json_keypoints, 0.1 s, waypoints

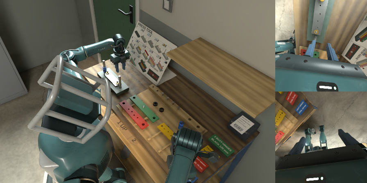R 375 -181 337, 0 0 -100, 0 -100 0, 110. L 241 615 160, -1 0 -100, 88 47 0, 37. Base. Camera 194 -481 1055, 10 70 -71, 99 -14 0
{"right": {"points": [374.7, -181.2, 457.0, 374.7, -116.3, 336.9, 374.7, -246.3, 337.1]}, "left": {"points": [242.3, 615.0, 279.7, 266.7, 628.8, 159.6, 216.3, 602.1, 159.8]}, "base": [0.0, 0.0, 0.000]}

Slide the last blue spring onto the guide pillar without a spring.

{"right": {"points": [374.7, -181.3, 456.9, 374.6, -116.4, 336.9, 374.7, -246.4, 336.9]}, "left": {"points": [274.7, 571.3, 279.7, 299.8, 584.7, 159.7, 249.4, 558.1, 159.7]}, "base": [0.2, -0.5, -0.001]}
